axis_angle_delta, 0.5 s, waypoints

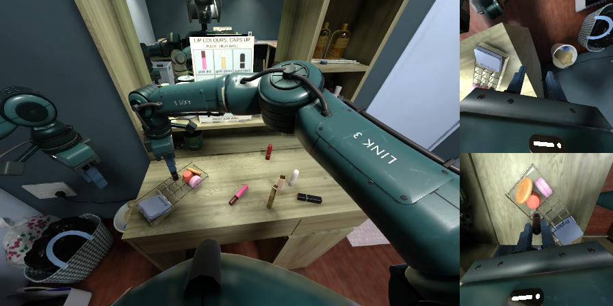R 474 132 859, -1 -1 -100, -97 -24 1, 18. L 418 321 882, 0 0 -100, 52 85 0, 42. Base. Head -7 41. Camera 113 -10 1210, 75 -9 -66, -12 -99 0

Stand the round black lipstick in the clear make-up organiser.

right position: 0.0 0.0 -3.3; rotation: 0.75 0.07 0.65 0.2; gripper: 0.0
left position: 0.0 0.0 0.0
base: 0.0 0.0 0.0
